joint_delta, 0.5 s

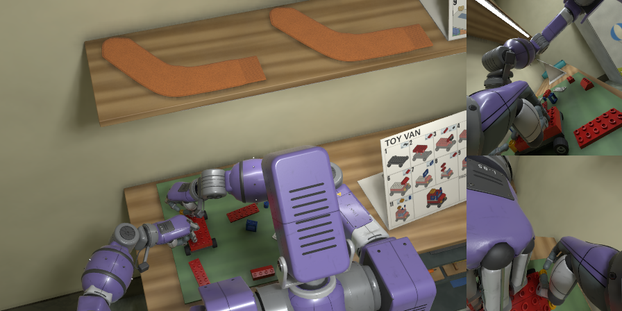R joints 114 -2 -94 72 64 -52 36, 547 204 839, -1 0 -100, 68 73 -1, 4, tips 17 33 107, 18 58 108, 7 45 63, -10 42 56. L joints 73 75 -57 105 142 -51 -84, 441 195 855, 8 -46 -88, -16 87 -47, 0, tips 21 -44 80, 18 -47 124, 6 -44 74, -10 -40 66. Torso joints 348. Base. Camera -371 313 2361, 57 -16 -81, -28 -96 0

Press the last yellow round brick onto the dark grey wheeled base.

R501500501505495495510496t500505497i501493497m500500500r500501500 Lt500499500i500499501m500500500r500500500
